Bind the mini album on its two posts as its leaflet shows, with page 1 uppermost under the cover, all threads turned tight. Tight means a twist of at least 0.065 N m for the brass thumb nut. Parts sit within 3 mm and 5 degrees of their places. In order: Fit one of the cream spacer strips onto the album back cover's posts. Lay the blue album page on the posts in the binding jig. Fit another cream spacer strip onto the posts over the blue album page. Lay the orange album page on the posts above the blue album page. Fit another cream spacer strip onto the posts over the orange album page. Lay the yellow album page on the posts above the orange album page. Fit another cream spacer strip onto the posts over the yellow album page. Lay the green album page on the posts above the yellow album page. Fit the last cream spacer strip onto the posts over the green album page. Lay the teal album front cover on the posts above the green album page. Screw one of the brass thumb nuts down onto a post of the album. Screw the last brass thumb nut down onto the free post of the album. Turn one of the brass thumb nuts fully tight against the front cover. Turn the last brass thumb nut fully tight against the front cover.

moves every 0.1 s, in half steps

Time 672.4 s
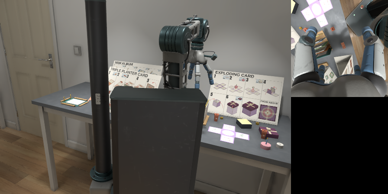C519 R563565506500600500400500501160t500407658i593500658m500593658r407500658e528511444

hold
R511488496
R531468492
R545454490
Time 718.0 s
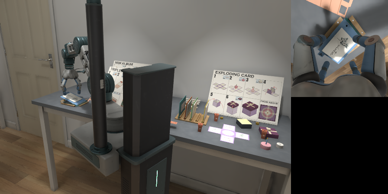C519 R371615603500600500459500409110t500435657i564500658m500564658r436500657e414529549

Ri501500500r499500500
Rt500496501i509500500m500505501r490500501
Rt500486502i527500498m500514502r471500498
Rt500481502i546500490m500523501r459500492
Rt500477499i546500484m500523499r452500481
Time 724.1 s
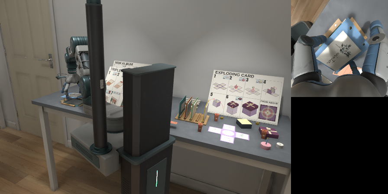C519 R376622601500600500540500592107t500437658i611500648m500563658r388500648e410529544

R500512500
R500516500
R502520499
R502522499
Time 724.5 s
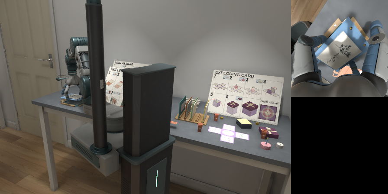C519 R376626601500600500540500592107t500437658i611500648m500563658r388500648e410530545

R500522500
R500520500
R500516500
R500508500
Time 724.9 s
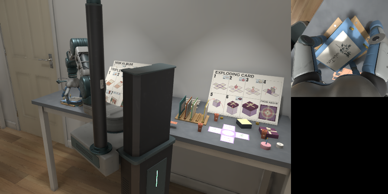C519 R376630601500600500540500592107t500437658i611500648m500563658r388500648e409532546

hold
R500500500
hold
hold
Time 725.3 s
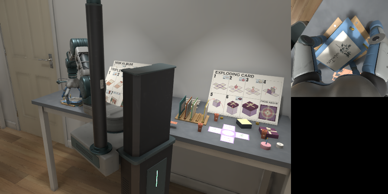C519 R376630601500600500540500592107t500437658i611500648m500563658r388500648e409532547

Rt500502500m500498500
Rt500499500m500499500
Rt500498500m500502500
Rt500496500m500504500
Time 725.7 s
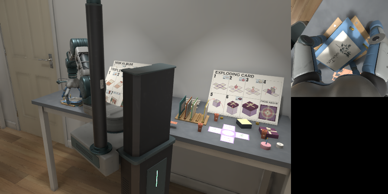C519 R376630601500600500540500592109t500436658i611500648m500564658r388500648e409532547

Rt500489500i504500498m500511500r496500498
Rt500489500i508500495m500511500r492500494
Rt500493500i509500493r491500493
Ri508500493r493500494
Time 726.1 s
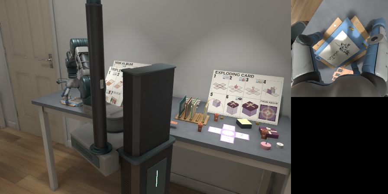C519 R376630601500600500540500592130t500425658i618500644m500574658r382500643e409532547

R500494500i506500495r495500495
R500486500
R500468500i502500498r498500498
R500448500
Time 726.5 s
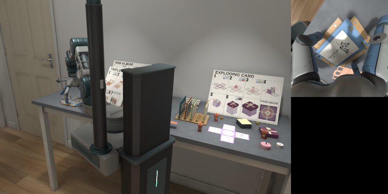C519 R376628601500600500540500592131t500425658i623500639m500575658r377500639e410531546

R500436500r499500499
R502436499
R500452500
R500478500
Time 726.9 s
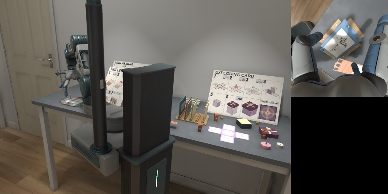C519 R376615601500600500540500592131t500425658i624500638m500575658r376500638e412527543

hold
hold
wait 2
Rt500497500i496500503m500503500r504500503
Rt500491500i486500510m500509500r513500510
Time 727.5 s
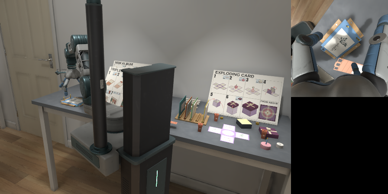C519 R376614601500600500540500592133t500424658i623500639m500576658r377500639e412527543

Rt500486500i477500516m500514500r523500516
Rt500487500i475500515m500515499r525500515
Rt500491499i481500510r519500510
hold
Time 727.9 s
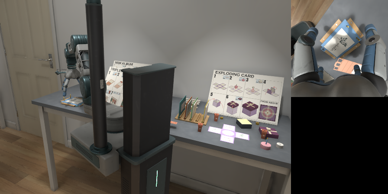C519 R376614601500600500540500592160t500408658i598500656m500592657r402500656e412527543

Rt500498500i496500502
hold
R500494500t500506500i493500500m500493500r507500500
R500472500t500512500i488500500m500487500r513500500
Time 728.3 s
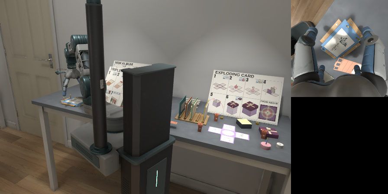C519 R376613601500600500540500592160t500410658i590500658m500590657r410500658e412527543

R504446500t500511500i488500500m500488500r512500500
R512412501504504500500t500511500i489500500m500488500r512500500
R519390502506506499500t500511500i489500500m500488500r512500500
R532380502507506501500t500511500i489500500m500488500r512500500
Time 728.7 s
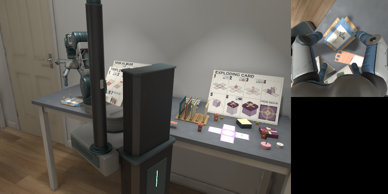C519 R378597601500600503542497591133t500424658i577500658m500576658r423500658e415522538

R545382505510506502500t500511500i489500500m500488500r512500500
R557396508510508502500t500511500i489500500m500488500r512500500
R563412505510508502500t500511500i489500500m500488500r512500500
R575424508510508502500t500511500i489500500m500488500r512500500
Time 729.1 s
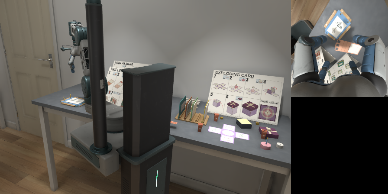C519 R389574603498599510547492588105t500438658i564500658m500562658r438500658e422517532

R593430509511508504500t500511500i489500500m500488500r512500500e534482484
R603440511512510503500t500512500i488500500m500488500r512500500e551480482
R600458510512510503500t500512500i488500500m500488500r512500500e584474475
R600470510511510504500t500513500i488500500m500488500r512500500e597476471
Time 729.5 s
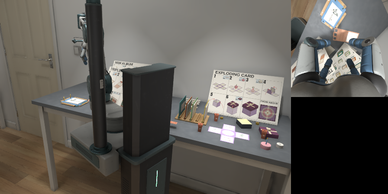C519 R411560605496598520554485583073t500454658i549500658m500546658r454500658e434512528

R611474509512510506500t500513500i487500500m500488500r512500500e602484467
R620474509514512506500t500513500i487500500m500487500r513500500
R628480507514514506500t500513500i487500500m500487500r513500500
R630486506514514506500t500513500i487500500m500487500r513500500
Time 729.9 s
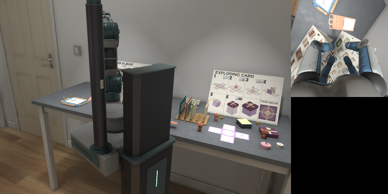C519 R434555607495595529561480577045t500469658i536500658m500533658r467500658e454510520

R628494503514512506500t500513500i487500500m500487500r513500500
R628498498514512506500t500513500i487500500m500487500r513500500
R630502498514514506500t500509499i487500499m500487499r513500499
R630506498513514505500t500507499i487500499m500494499r506500499
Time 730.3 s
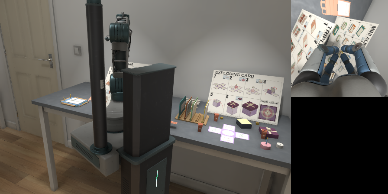C519 R461555607494591540569475568014t500485658i520500658m500518658r482500658e470510510

R630508502513514505500i494500500m500494500r506500500
R630508506512514503500i495500500r504500500
R629506509510514502500t500503499i497500498m500495498r505500498
R628504512510514502500t500501500i498500500m500499500r502500500
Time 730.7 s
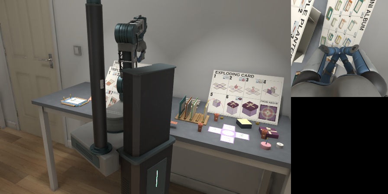C519 R492556608497587549577471557004t500489657i513500657m500512657r488500657e478511507

R629502515511514499500m500499500
R628502516510514497500
R626504517510514497500
R626506517510514497500
